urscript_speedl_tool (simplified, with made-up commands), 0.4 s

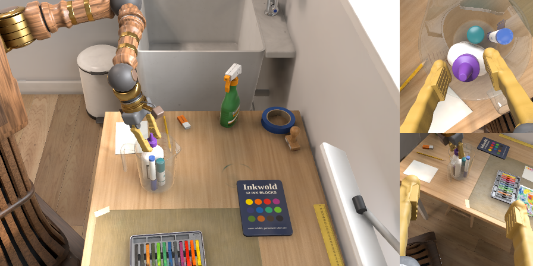R -440 664 737, 81 49 33, 32 11 -94, 100. L -110 911 912, 31 94 -12, -37 0 -93, 40. Camera 1062, 2 69 72, 100 -3 0

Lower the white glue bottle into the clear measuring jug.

right: speedl(in_tool([0.000, 0.000, 0.000, 0.00, 0.00, 0.00]), a=5)
right: rq_move(0)
left: speedl(in_tool([0.000, -0.001, -0.037, 0.00, 0.00, 0.00]), a=5)
left: rq_move(152)
